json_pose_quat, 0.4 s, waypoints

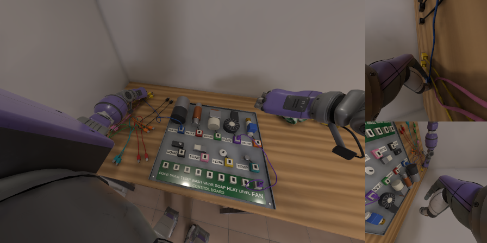R 473 -73 1122, 74 11 -67, -16 99 -1, 13, tips 15 27 124, 15 67 125, 6 44 74, -10 40 66. L 534 598 854, 38 67 -64, -87 49 -1, 3, tips 15 -35 124, 16 -61 125, 7 -44 67, -10 -40 59. Base. Head 28 52. Camera 95 35 1407, 54 29 -79, 47 -88 0
{"right": {"position": [0.473, -0.073, 1.122], "rotation": [0.407, -0.075, 0.910, 0.025], "gripper": 0.013, "thumb": [0.015, 0.027, 0.124], "index": [0.015, 0.067, 0.125], "middle": [0.006, 0.044, 0.074], "ring": [-0.010, 0.040, 0.066]}, "left": {"position": [0.534, 0.598, 0.854], "rotation": [0.366, -0.461, 0.780, 0.212], "gripper": 0.003, "thumb": [0.015, -0.035, 0.124], "index": [0.016, -0.061, 0.125], "middle": [0.007, -0.044, 0.067], "ring": [-0.010, -0.040, 0.059]}, "base": [0.000, 0.000, 0.000], "head": [0.487, 0.911]}

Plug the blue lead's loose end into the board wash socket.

{"right": {"position": [0.472, -0.073, 1.122], "rotation": [0.407, -0.079, 0.910, 0.027], "middle": [0.006, 0.043, 0.074]}, "left": {"position": [0.531, 0.587, 0.893], "rotation": [0.364, -0.461, 0.781, 0.212], "gripper": 0.000, "thumb": [0.016, -0.045, 0.121], "index": [0.017, -0.050, 0.122], "middle": [0.007, -0.044, 0.063], "ring": [-0.010, -0.042, 0.056]}}
